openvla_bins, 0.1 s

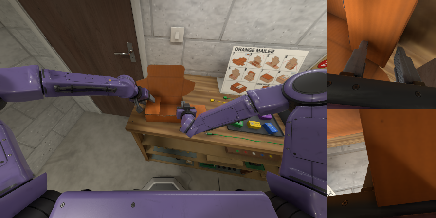R 116 -31 647, 1 -51 86, -100 0 0, 2. L -86 -45 635, 35 22 91, -93 21 31, 48. Base. Head 0 52. Camera 558, 0 -61 -79

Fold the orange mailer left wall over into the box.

128 128 128 128 128 128 0 127 131 132 137 113 138 129 128 128 128 128 128
